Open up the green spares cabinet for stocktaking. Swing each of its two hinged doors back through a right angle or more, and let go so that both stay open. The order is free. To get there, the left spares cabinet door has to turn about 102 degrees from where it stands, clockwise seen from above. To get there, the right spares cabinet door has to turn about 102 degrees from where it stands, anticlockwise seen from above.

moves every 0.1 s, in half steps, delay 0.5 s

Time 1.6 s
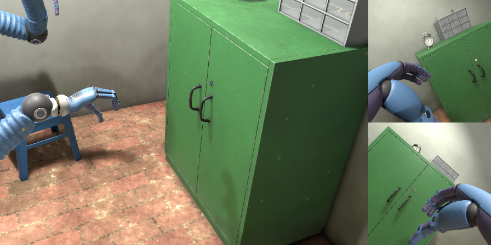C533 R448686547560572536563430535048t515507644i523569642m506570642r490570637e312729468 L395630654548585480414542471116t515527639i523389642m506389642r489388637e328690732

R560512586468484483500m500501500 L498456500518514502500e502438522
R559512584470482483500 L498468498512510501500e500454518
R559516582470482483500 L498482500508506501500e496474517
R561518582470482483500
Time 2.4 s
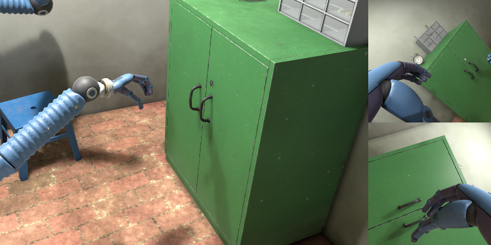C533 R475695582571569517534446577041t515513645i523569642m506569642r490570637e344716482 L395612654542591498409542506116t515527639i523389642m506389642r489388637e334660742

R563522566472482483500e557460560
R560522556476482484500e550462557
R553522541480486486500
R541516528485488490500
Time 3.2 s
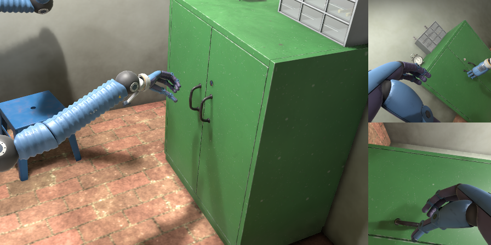C533 R502704610583555511502478597041t515513645i523569642m506569642r490570637e369699503 L395611653542591498409542506116t515527639i523389642m506389642r489388637e334659742

hold
hold
R496494500
R496492500 L496494500
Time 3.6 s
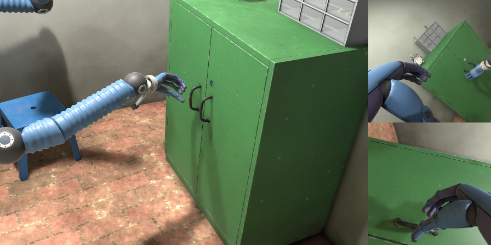C533 R506706612584553511498482598041t515513645i523569642m506569642r490570637e371697506 L395611654542591498410542506116t515527639i523389642m506389642r489388637e334659742

R496492500
hold
hold
hold
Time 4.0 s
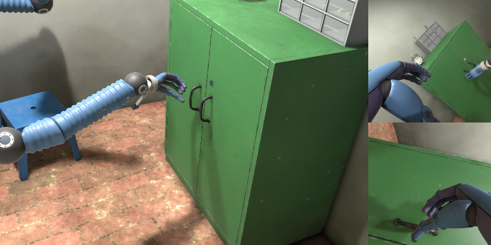C533 R506706612584553511498482598041t515513645i523569642m506569642r490570637e371697506 L395611654542591498410542506116t515527639i523389642m506389642r489388637e334659742

R517506504490494499500t500502500i500497500m500497500r500497500
R533516505480488498500t500504500i500495500m500495500r500495500
R543520505477486496500m500495500r500495500 L498496502
R543522503482488498500t499504500i500495500m500495500r500495500
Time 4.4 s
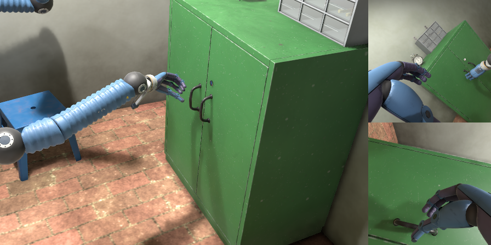C533 R506706612584553511498482598041t515513645i523569642m506569642r490570637e371697506 L395611653542591498410542506116t515527639i523389642m506389642r489388637e334659742

R534518500490492499500t499504500i500495500m500495500r500495500
R524512495t500504500i500495500m500495500r500495500
R515506492t500504500i500495500m500495500r500495500
R510500495t500504500i500495500m500495500r500495500
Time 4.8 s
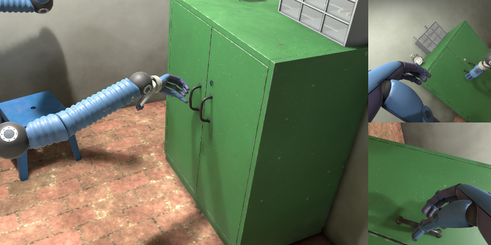C533 R512709613584553511491493599033t515517645i523564642m506565642r490566637e375691510 L395611654542591498410542506116t515527639i523389642m506389642r489388637e334659742

R504498496t500504500i500495500m500495500r500495500 L498496500
R499496494t500504500i500499500m500495500r500495500
R497496494t500504500i500501500m500495500r500495500
Rt500504499m500495500r500495500
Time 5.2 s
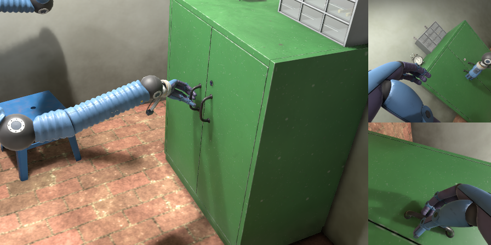C533 R518713612584553512488498599022t515521645i523558642m506558642r490559637e377689515 L395611654542591498410542506116t515527639i523389642m506389642r489388637e334659742

R498496496t500504499m500495500r500495500
R498496496t500504499m500495500r500495500
R496496496t500505500r500496500
R492496497t500505500
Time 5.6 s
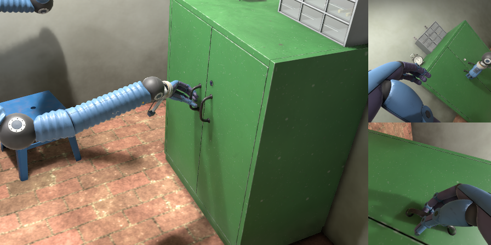C533 R519713611584553512488498599013t515527645i523558643m506551642r490552638e378689515 L395611654542591498410542506116t515527639i523389642m506389642r489388637e334659742

R488496497498502500500t500507500i499493498m500499499
R483496496t501519498i498485494m500496497r500501500
R475496493500502500500t502531494i497478490m500492495
R463496490t503532493i497476489m499491495
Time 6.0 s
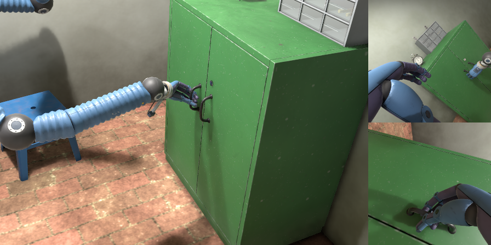C533 R519713610584553512488498599006t515532644i523560643m506546642r490547638e377690515 L395611654542591498410542506116t515527639i523389642m506389642r489388637e334659742

R449496489500502500500t502531492i497475490m499489495r500499500
R441496490498504500500m499489495r500497500
R425496492498506500500i496474489m500493497
R411498495498506500500t500527492i496473488
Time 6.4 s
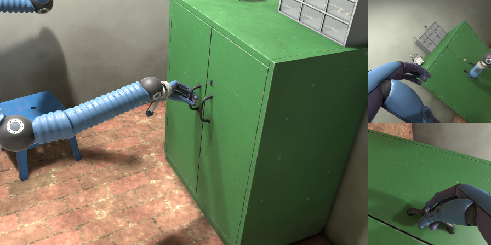C533 R517714610584553510490498599000t516541644i523560644m506546642r490546638e376690512 L395611654542591498409542506116t515527639i523389642m506389642r489388637e334659742

R398496503498506500500
R388496508500508500500
R385498518500510502500
R386498528498510502500
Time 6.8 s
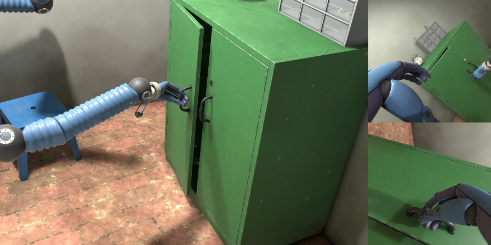C533 R504713607585553507493498600000t517545644i523560644m505541640r490544638e370694501 L395611653542591498410542506116t515527639i523389642m506389642r489388637e334659742

R387498538498508500500
R388498546498508500500
R393498556498510502500t498528492i497476489
R398498561498510502500
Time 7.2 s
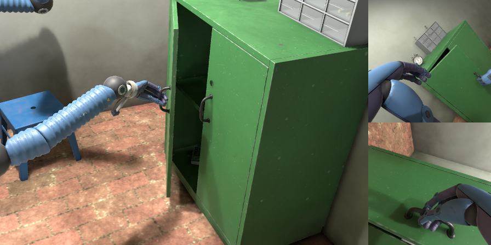C533 R482713607585553503499497600000t517544644i523559644m505541640r490544638e360704492 L395611653542591498410542506116t515527639i523389642m506389642r489388637e334659742

R403498571498510500500
R410498576498510500500t498526492i495477490
R414498584498510502500
R421498591498510502500
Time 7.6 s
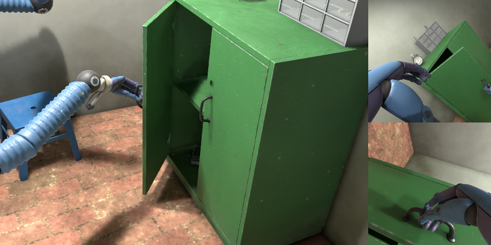C533 R459713615585553497505498600000t517545644i523558644m505541640r490544638e352715493 L395611653542591498410542506116t515527639i523389642m506389642r489388637e334659742

R428496596498510500500
R436496599498510500500
R445496604500510500500t498524492i498477489m500493496
R451496606500510500500
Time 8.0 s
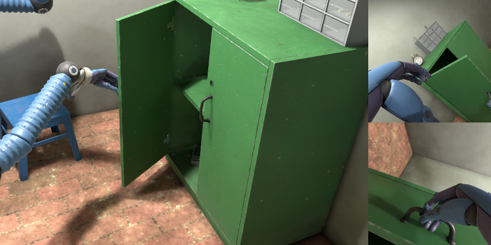C533 R439713629585553491512498599000t517547644i522558643m505541640r490544638e348727507 L395611654542591498409542506116t515527639i523389642m506389642r489388637e334659742

R462496599500508500500e497510605
R471498584498506500500t497523493i496478490
R480498560
R486498542500502502500
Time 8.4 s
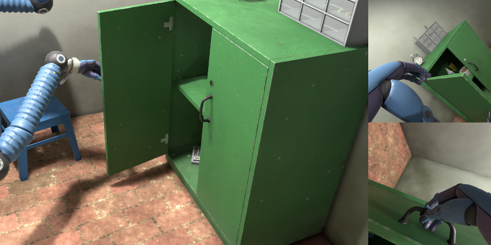C533 R425713649584553485519498598000t517548643i523558643m505541640r490544638e346735529 L395611654542591498410542506116t515527639i523389642m506389642r489388637e334659742

R492496521t497521493i496476489m500491495
hold
Ri496477490
hold
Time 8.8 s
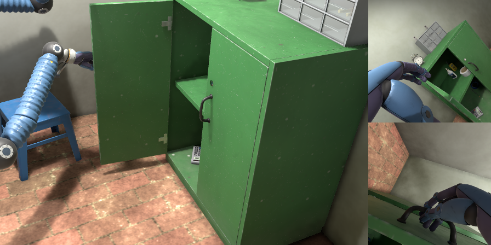C533 R419713666583552480524498597000t517549643i524558643m505542641r490544638e345736548 L395611654542591498410542506116t515527639i523389642m506389642r489388637e334659742

R494498501t497517496i496483493m500494497
R494498505t499506499i499494498m500498499
R493498507t500499500i501500500m500499500
R493498509i501500500m500500499r500501500
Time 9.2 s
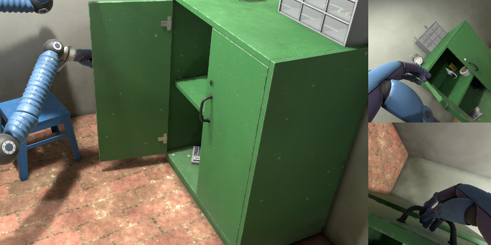C533 R419713669583553480526497597000t517548642i525558643m506542640r490544638e345736551 L395611654542591498410542506116t515527639i523389642m506389642r489388637e334659742

R493498509t499499500i500499499m500500499r500502500
R493498509t499498500i500499499m500500499r500502500
R493498509498500500500t499496501i500501499m500502500r500504500
R493498511t498487502i499503499m500508501r500508500
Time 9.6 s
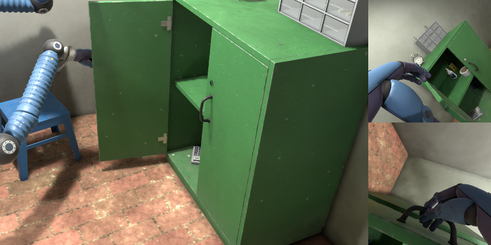C533 R419713670582553479526498597000t517548643i524560644m506543641r490544638e345736552 L395611654542591498410542506116t515527639i523389642m506389642r489388637e334659742

R493498511t497476502i499506498m500512501r500510500
R493496513t497477501i499508497m501514500r500510500
R495496513500500500500t498480500i499510498m501514500r500511500
R497496512t500488500i499509500m500511501r500511500
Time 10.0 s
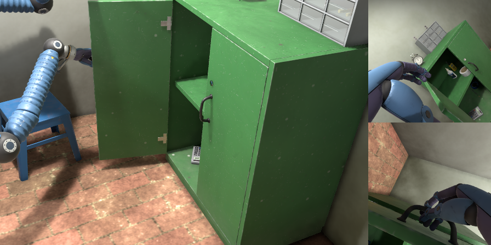C533 R418713672582553479526498596000t518547643i525562644m505545640r490546638e345736554 L395611654542591498410542506116t515527639i523389642m506389642r489388637e334659742

R499498510t500491500i500506501m500508501r500510500
R499496510i500502501
R497494512502502500500t500498500i500499501r500503500
R489484511506502497500i500498500
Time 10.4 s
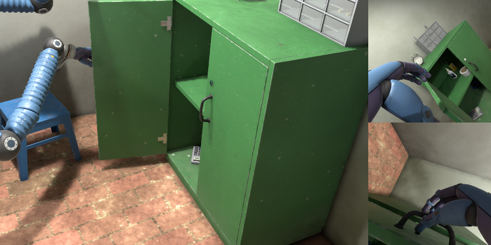C533 R417713675582553478526499596029t515522644i523571641m506561641r490559637e345736557 L395611654542591498410542506116t515527639i523389642m506389642r489388637e334659742

R477476511510504497500i500497500
R462474506516506496500i500497500
R450478499522508496500i500497500
R432480489527512493500i500497500e449540495
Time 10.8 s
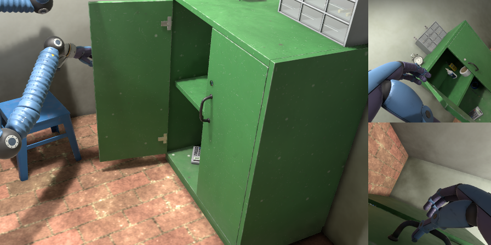C533 R417713678582553478527498596045t515513644i523577642m506569642r490569638e344735560 L395611654542591498410542506116t515527639i523389642m506389642r489388637e334659742

R417482477531514493500i500497500
R415484459535514492500i500497500
R423484442537512492500
R447484421537512492500e428544433
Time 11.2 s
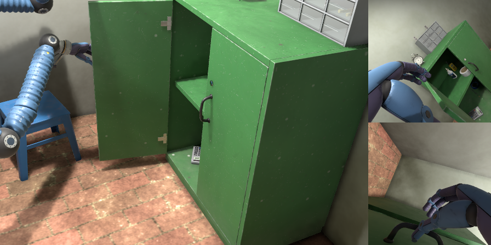C533 R410709679582553481531487594042t515514645i523573642m506569642r490570638e339739562 L395611654542591497410542506116t515527639i523389642m506389642r489388637e334659742

R476484404538512494500e446532413
R507486397538510496500e488508389
R531488398538508496500e492502392
R554486402538508498500e469510415
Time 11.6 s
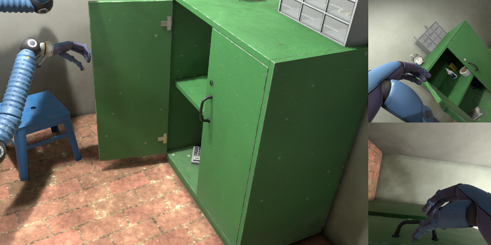C533 R393706672583553487538462584041t515514645i523569642m506569642r490570638e323750557 L395611654542591497410542506116t515527639i523389642m506389642r489388637e334659742

R562488407538508500500e457512434
R573486412538508500500e467504439
R579488415538506500500e478500446
R584490419538504500500e483500456
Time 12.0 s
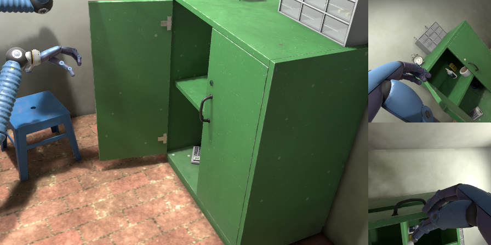C533 R393703652585553496542439567040t515514645i523569642m506569642r490570638e317753536 L395611654542591498410542506116t515527639i523389642m506389642r489388637e334659742

R586490424538504502500e489500469
R591488428537504504500
R591488430537504504500
R593490432535504506500
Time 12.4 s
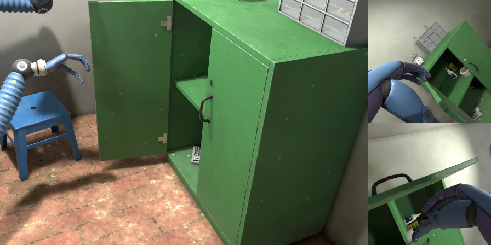C533 R408701633584554507545423545040t515514645i523569642m506569642r490570638e310755523 L395611654542591498410542506116t515527639i523389642m506389642r489388637e334659742

R596492435535504508500e516494500
R598490437535502508500
R598492439535502510500
R600492443536504512500
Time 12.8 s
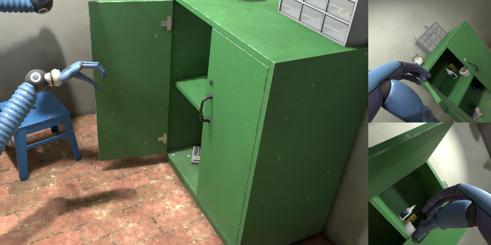C533 R430700617582552522549415518040t515514645i523569642m506569642r490570638e309754517 L395611654542591498410542506116t515527639i523389642m506389642r489388637e334659742

R601490445536504514500
R601492447534504514500e548480517
R603494451534504514500e554476518
R604496455534506516500e557472526
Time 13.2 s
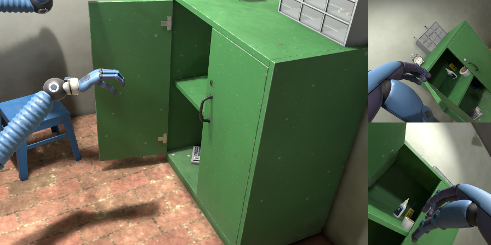C533 R449699605579551533555416498040t515514645i523569642m506569642r490570638e314752517 L395611654542591498410542506116t515527639i523389642m506389642r489388637e334659742

R604496457534506518500e560470532
R604496461532508521500e564466535
R605500465530508521500e567462541
R603502471530508521500e568458549
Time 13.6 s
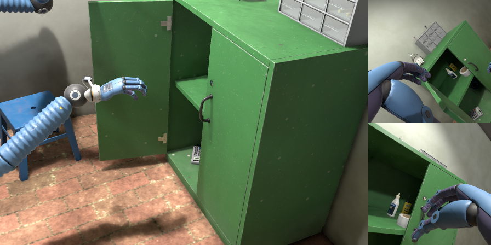C533 R471698595575550544563426476040t515514645i523569642m506569642r490570638e324748521 L395611654542591498410542506116t515527639i523389642m506389642r489388637e334659742

R601504481530510521500e566454553
R592508492526510521500e564452549
R581512501522510520500e559454544
R559514510518508516500e545462541
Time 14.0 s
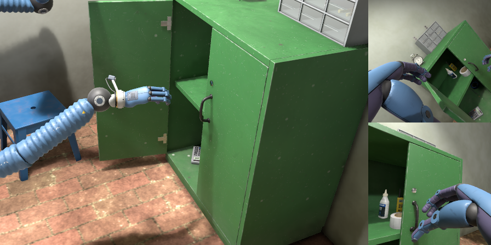C533 R494699586570548553571445457040t515514645i523569642m506569642r490570638e338740527 L395611654542591498409542506116t515527639i523389642m506389642r489388637e334659742

R540512514513506513500e531472529
R519504510507504507500e518482516
Re507494507
R498496502
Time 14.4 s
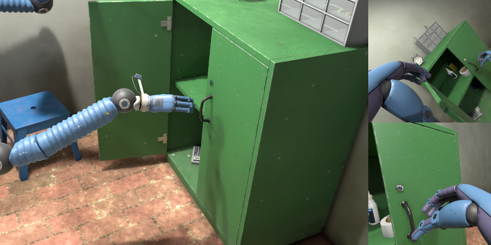C533 R513701584566547559575467443040t515514645i523569642m506569642r490570638e351730535 L395611654542591498410542506116t515527639i523389642m506389642r489388637e334659742

hold
hold
hold
R500496498
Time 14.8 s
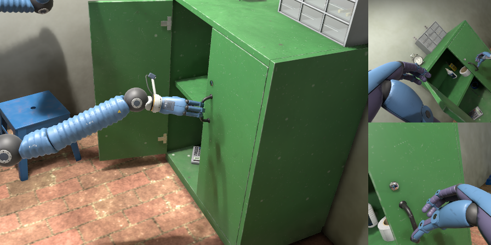C533 R519703586564547560575475439040t515514645i523569642m506569642r490570638e355727539 L395611654542591498410542506116t515527639i523389642m506389642r489388637e334659742

hold
hold
hold
R511506513509506507500t500503500i500496500m500497500r500496500e512488517
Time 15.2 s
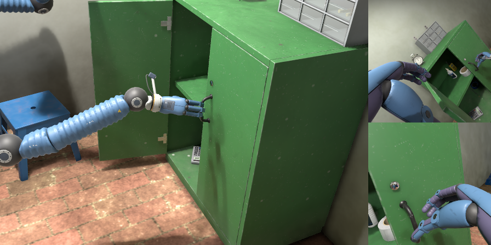C533 R519703586564547560575475439040t515514645i523569642m506569642r490570638e355727539 L395611654542591498410542506116t515527639i523389642m506389642r489388637e334659742

R525516525516512514500t500504500i500495500m500495500r500495500e523476530
R532518535518514516500t500504500i500495500r500495500e531466531
R532518533513512513500t500504500i500495500m500495500r500495500e533464523
R523516528507506507500t500504500i500495500m500495500r500495500e526472515
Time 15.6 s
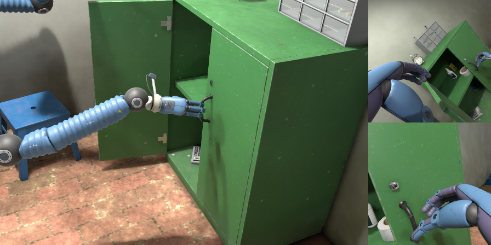C533 R519703586565547560575476438040t515514645i523569642m506569642r490570638e355727539 L395611654542591498410542506116t515527639i523389642m506389642r489388637e334659742

R513512523t500504500i500495500m500495500r500495500e517480508
R506504515t500504500i500495500m500495500r500495500e510486501
R501498510t500504500i500495500m500495500r500495500e508490495
R497498506t500504500i500495500m500495500r500495500e504496498
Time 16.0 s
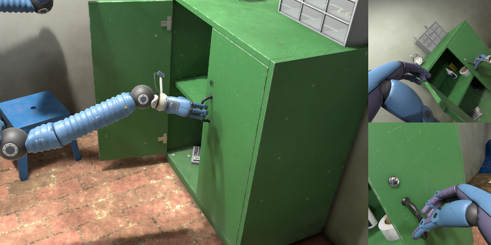C533 R526708592565547560571490431030t515518645i523563642m506563642r490564638e361721544 L395611654542591498410542506116t515527639i523389642m506389642r489388637e334659742

R494498505t500504500i500495500m500495500r500499500e502498502
R494496505t500504500i500495500m500495500
R494496505t500504500i500495500m500495500r500499499
R494498505t500504499i500495500m500495500
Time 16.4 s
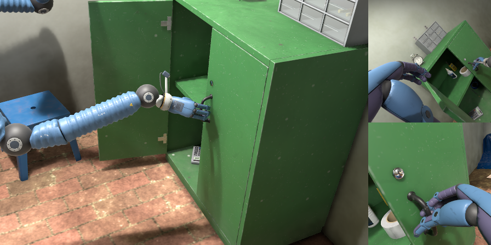C533 R528710596565547560571491430018t515523645i523556642m506556642r490557638e363718543 L395611654542591498410542506116t515527639i523389642m506389642r489388637e334659742

Rt500503499i500495500m500495500
R494496503t500504499
R492496499t500501500i500499499m500499500r500497499
R488496497t500512499i498492495m500498498r500495498
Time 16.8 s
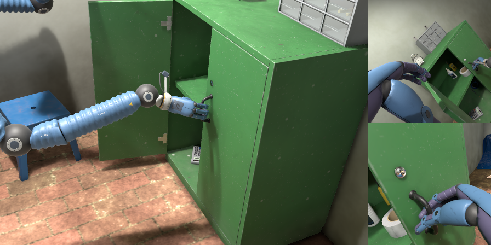C533 R527710597565547560571491430007t515528645i523550642m506550642r489560639e363718543 L395611654542591498410542506116t515527639i523389642m506389642r489388637e334659742

R483496494t501526497i496484492m499494496r500493497
R476496486502498500500t503535494i494479490m499491495r500490496
R470496479t502530494i494480490r500489495
R461496472500498500500t502530492i493479489m500490495e472530483
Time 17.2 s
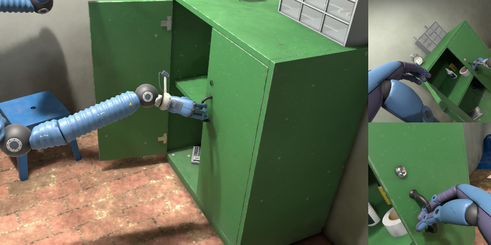C533 R527710597565547560571491430000t515532644i524548643m506545642r489562639e362719543 L395611654542591498409542506116t515527639i523389642m506389642r489388637e334659742

R452494465500496500500i491480490
R442496450500496500500
R437498436500496500500t503531493
R433496423500494500500e452530413
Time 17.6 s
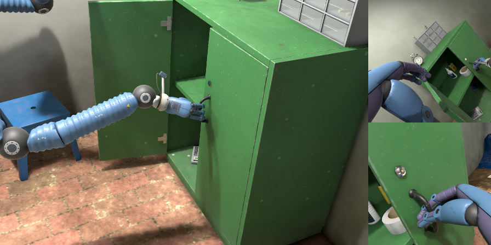C533 R522711594564547561572492431000t516539645i526546642m505544641r490562638e360722539 L395611654542591498410542506116t515527639i523389642m506389642r489388637e334659742

R434496413500492500500e451522397
R437496402500492500500
R445498397500492500500
R454496394500492500500t504531492i493480490m499491496
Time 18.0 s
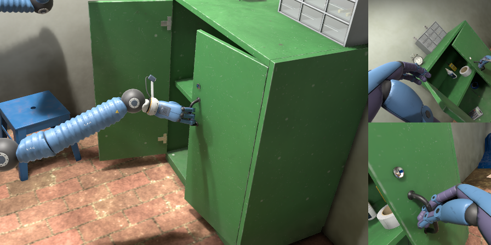C533 R510710583562547563574492434000t515539644i524546642m506543641r489562638e351730529 L395611654542591498410542506116t515527639i523389642m506389642r489388637e334659742

R462496391500490502500e462480387
R470496389500490502500e466468387
R478496386500492500500e468462393
R488496385500492500500e473454400
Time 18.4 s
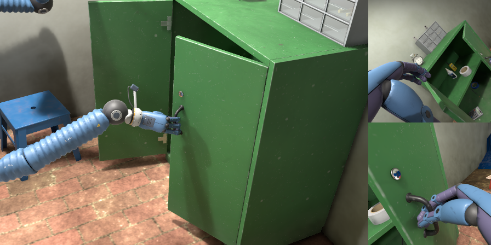C533 R498710565559547566577491437000t515539644i524545642m506543641r489560638e340733507 L395611654542591498410542506116t515527639i523389642m506389642r489388637e334659742

R496496384498492500500e480446406
R506496385498492500500t504533492m501493495r500493497e489438415
R514496386500494500500e496434424
R524496387500494500500e508432439
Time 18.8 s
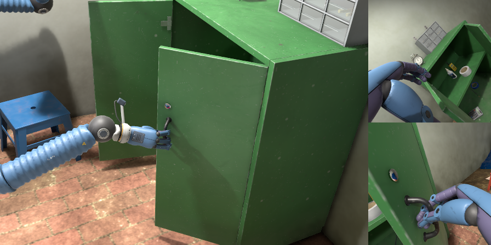C533 R492711542554547570581492442000t515539644i525544641m504541641r489560638e332728484 L395611653542591498410542506116t515527639i523389642m506389642r489388637e334659742

R532496388500494500500t504531492i491480489
R542496389500494500500
R549496396500494500500t504531491i491478488m499490495r500493497
R549496410500496500500
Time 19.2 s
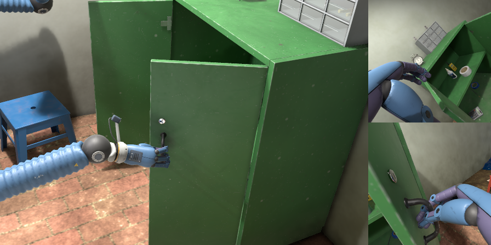C533 R492711518550547573585492448000t515540644i526544642m506542641r490559638e329715464 L395611653542591498410542506116t515527639i523389642m506389642r489388637e334659742

R542496427500496500500
R533498448t506532492i492477488m500490495 L496496502
R522498465498500498500
R508496481
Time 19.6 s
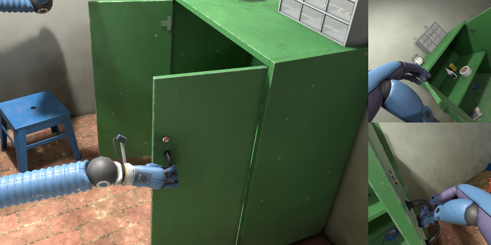C533 R501710496545547576588492453000t515541644i524544642m506543641r490558638e335702458 L395611653542591498410542506116t515527639i523389642m506389642r489388637e334659742

R499496490500502500500i491476487
R495496494
L498496500
Rt504524495i493481491m500492496r500495498
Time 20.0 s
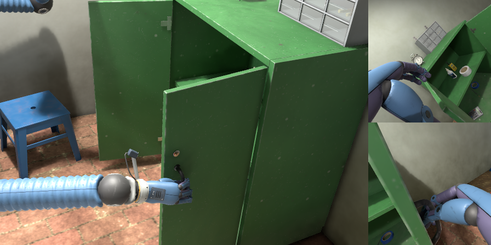C533 R509711484542547578590492456000t515541643i525545642m505542641r490558637e343699464 L395611654542591498409542506116t515527639i523389642m506389642r489388637e334659742

R497496492t501508499i498493497m500497499r500498500
R501496490t500499500i500500499m501500500r500501500
R503496488i500500499m500501500
R503496488t499500500i499500500r500501499
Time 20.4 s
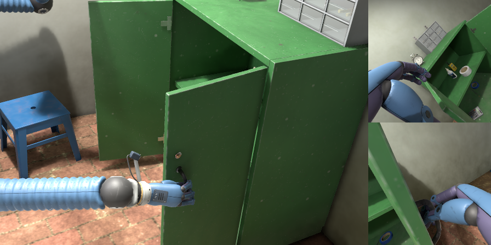C533 R509710484542547578590492457000t515542643i525545642m505542641r490558637e344699464 L395611654542591498409542506116t515527639i523389642m506389642r489388637e334659742

R503496490t499500500i499499499m500500499r500500499
R503496490t499497500i499501499m500502499r500502499
R503496488500500500500t499493501i499504499m500507500r500506499
R505496487t499489501i498508499m501512500r500510499
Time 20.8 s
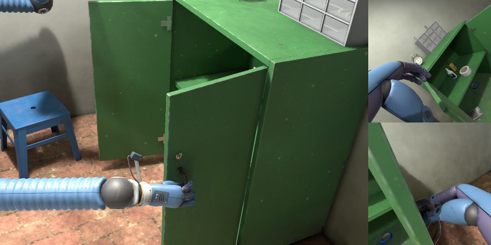C533 R511711482542547578590492456000t515540644i526548643m504544642r490560638e345698465 L395611653542591498409542506116t515527639i523389642m506389642r489388637e334659742

R507494489t500487501i497511499m501513500r500513499
R509494493t500486500i498510500m502515500r500511500
R509494493t500487500i499509501m501511501r500509500
R509494493t500487499i500509500m500509500r500508501 L498498500
